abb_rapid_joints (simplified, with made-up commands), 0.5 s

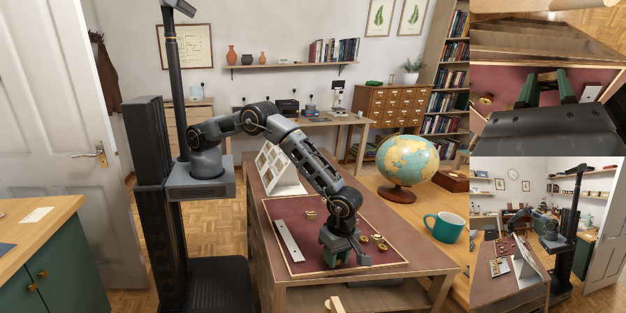R joints 47 62 67 0 50 27, 451 -426 45, 1 -1 -100, -96 -27 0, 33. Torso joints 578. Base. Camera 153 -907 574, 3 93 -38, 100 -5 -3
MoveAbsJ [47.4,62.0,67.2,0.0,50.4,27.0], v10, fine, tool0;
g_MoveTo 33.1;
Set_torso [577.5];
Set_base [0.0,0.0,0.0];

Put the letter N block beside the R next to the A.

MoveAbsJ [42.0,52.7,78.0,-0.2,49.2,14.5], v150, fine, tool0;
g_MoveTo 27.1;
